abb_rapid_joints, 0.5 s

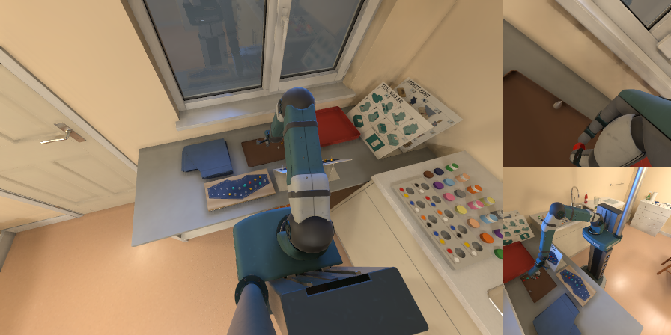R joints 8 62 96 -16 0, 653 -63 82, 0 0 -100, 99 -13 0, 2, tips 15 35 124, 16 59 126, 6 44 69. Torso joints 778. Base. Camera 6 160 933, 50 -9 -86, -19 -98 0
MoveAbsJ [7.5,62.3,96.3,-15.8,0.1], vmax, fine, tool0;
g_MoveTo 1.6;
Set_thumb [15.0,35.0,124.1];
Set_index [15.6,59.3,125.6];
Set_middle [6.4,43.9,68.5];
Set_torso [778.1];
Set_base [0.0,0.0,0.0];

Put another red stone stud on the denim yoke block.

MoveAbsJ [0.5,56.6,116.8,-30.3,0.2], vmax, fine, tool0;
g_MoveTo 0.0;
Set_thumb [15.2,40.4,122.6];
Set_index [16.5,53.1,123.9];
Set_middle [6.3,43.8,68.7];
